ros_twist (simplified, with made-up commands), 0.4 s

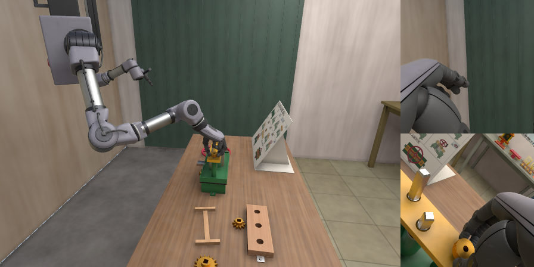R 467 -452 987, 0 0 -100, 94 -34 0, 21, tips 15 28 124, 22 65 125, 5 64 125, -12 43 56, -28 40 51. L 448 496 1170, 60 47 -65, 13 -86 -50, 96, tips 15 12 123, 26 -105 124, 5 -106 125, -16 -106 122, -40 -102 103. Base. Camera 16 -1247 1429, 41 84 -36, 90 -44 0

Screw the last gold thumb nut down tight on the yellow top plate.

right_twist: {linear: {x: -0.001, y: 0.002, z: 0.001}, angular: {x: 0.01, y: -0.02, z: -0.43}}
right_gripper: {position: 0.007}
right_thumb: {thumb_x: 0.000, thumb_y: 0.000, thumb_z: 0.000}
right_index: {index_x: 0.000, index_y: 0.000, index_z: 0.000}
right_middle: {middle_x: 0.000, middle_y: 0.000, middle_z: 0.000}
right_ring: {ring_x: 0.000, ring_y: 0.000, ring_z: 0.000}
right_little: {little_x: 0.000, little_y: 0.000, little_z: 0.000}
left_twist: {linear: {x: 0.000, y: 0.000, z: 0.000}, angular: {x: 0.00, y: 0.00, z: 0.00}}
left_gripper: {position: 0.096}
left_thumb: {thumb_x: 0.000, thumb_y: 0.000, thumb_z: 0.000}
left_index: {index_x: 0.000, index_y: 0.000, index_z: 0.000}
left_middle: {middle_x: 0.000, middle_y: 0.000, middle_z: 0.000}
left_ring: {ring_x: 0.000, ring_y: 0.000, ring_z: 0.000}
left_little: {little_x: 0.000, little_y: 0.000, little_z: 0.000}
cmd_vel: {linear: {x: 0.000, y: 0.000}, angular: {z: 0.000}}
